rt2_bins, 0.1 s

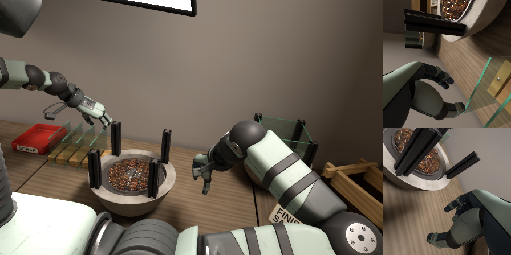R 394 -281 1019, 1 -1 -100, 87 49 0, 30, tips 13 10 105, 12 69 105, 5 36 62, -8 34 55. L 624 94 1017, 50 1 -87, 0 100 2, 36, tips 12 -15 105, 20 -63 105, 6 -64 106, -8 -34 55. Base. Camera -181 -263 1490, 88 4 -47, 10 -99 11

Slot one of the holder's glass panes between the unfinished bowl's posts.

0 128 128 128 128 128 128 157 128 128 128 128 128 128 128 128 128 128 128 128 128 128 125 128 128 128 142 128 128 128 128 128 128 128 128 128 128 128 128 128 128 128
